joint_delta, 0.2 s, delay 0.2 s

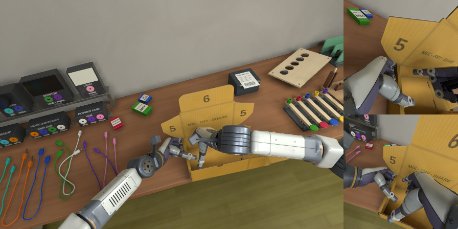R joints 74 1 -72 90 41 -81 85, 546 187 119, -4 37 -93, 100 7 -1, 71, tips 15 -12 123, 15 105 124, 6 44 75, -10 40 66, -21 39 60. L joints 84 66 -104 100 122 -15 43, 594 207 67, 4 -89 -45, -96 -16 25, 64, tips 19 10 123, 15 -96 126, 6 -43 74, -10 -40 66, -21 -39 60. Torso joints 590. Base. Camera 161 218 736, 68 5 -73, -8 -99 -14

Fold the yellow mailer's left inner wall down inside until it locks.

R503491498486502499496491t500508501i500492501m500499500r500500500l501499499 L461502529499526508451485t484496499i500502500m500499503r500500500l500500500
